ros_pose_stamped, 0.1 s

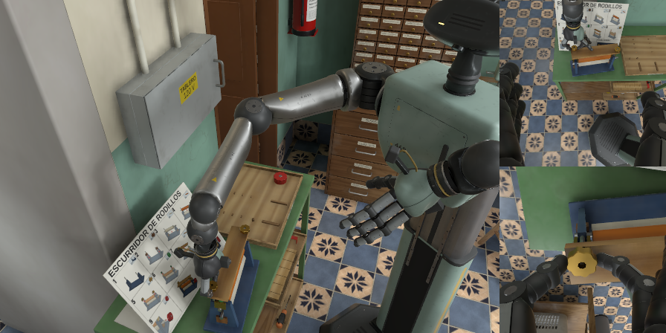R 646 -188 208, -1 1 -100, -71 -70 0, 27, tips 0 -24 144, 23 89 140, 0 21 146, -23 89 140. L 415 91 621, 40 -62 -68, -85 -53 -2, 126, tips 0 76 145, 23 -74 147, 0 -74 147, -23 -74 147. Base. Camera 890 467 1195, -39 -67 -63, -85 53 -3
right_pose: {position: {x: 0.6464, y: -0.1880, z: 0.2080}, orientation: {x: -0.922, y: 0.386, z: 0.005, w: 0.004}}
right_gripper: {position: 0.0272}
right_thumb: {thumb_x: 0.0000, thumb_y: -0.0242, thumb_z: 0.1442}
right_index: {index_x: 0.0230, index_y: 0.0888, index_z: 0.1400}
right_middle: {middle_x: 0.0000, middle_y: 0.0208, middle_z: 0.1459}
right_ring: {ring_x: -0.0230, ring_y: 0.0894, ring_z: 0.1397}
left_pose: {position: {x: 0.4145, y: 0.0906, z: 0.6212}, orientation: {x: 0.800, y: -0.446, z: 0.357, w: 0.187}}
left_gripper: {position: 0.1261}
left_thumb: {thumb_x: 0.0000, thumb_y: 0.0758, thumb_z: 0.1449}
left_index: {index_x: 0.0230, index_y: -0.0741, index_z: 0.1465}
left_middle: {middle_x: 0.0000, middle_y: -0.0741, middle_z: 0.1465}
left_ring: {ring_x: -0.0230, ring_y: -0.0741, ring_z: 0.1465}
base: {forward: 0.0000, left: 0.0000, turn_left: 0.000}

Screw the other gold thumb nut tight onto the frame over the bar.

right_pose: {position: {x: 0.6482, y: -0.1892, z: 0.2093}, orientation: {x: -0.812, y: 0.583, z: 0.003, w: 0.002}}
right_gripper: {position: 0.0123}
right_thumb: {thumb_x: 0.0000, thumb_y: -0.0019, thumb_z: 0.1354}
right_index: {index_x: 0.0230, index_y: 0.0855, index_z: 0.1418}
right_middle: {middle_x: 0.0000, middle_y: -0.0115, middle_z: 0.1307}
right_ring: {ring_x: -0.0230, ring_y: 0.0887, ring_z: 0.1401}
left_pose: {position: {x: 0.4146, y: 0.0903, z: 0.6212}, orientation: {x: 0.799, y: -0.446, z: 0.357, w: 0.186}}
base: {forward: 0.0000, left: -0.0001, turn_left: 0.000}
